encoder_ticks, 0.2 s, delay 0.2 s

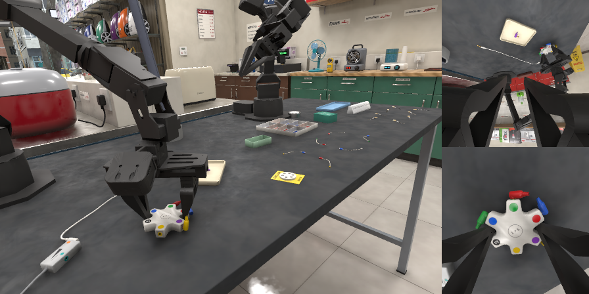R joints 28 26 95 0 60 73, 449 -263 16, -1 0 -100, 71 71 -1, 58. L joints 41 18 79 48 67 -91, 354 28 227, -22 -73 -65, 90 -41 16, 24. Camera 796 -422 255, -73 60 -32, 65 76 -6
2365,2343,3124,2053,2734,2876,58,2514,2253,2943,2600,2813,1009,24

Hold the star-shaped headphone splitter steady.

2378,2286,3096,2072,2793,2834,48,2514,2253,2943,2600,2813,1009,24
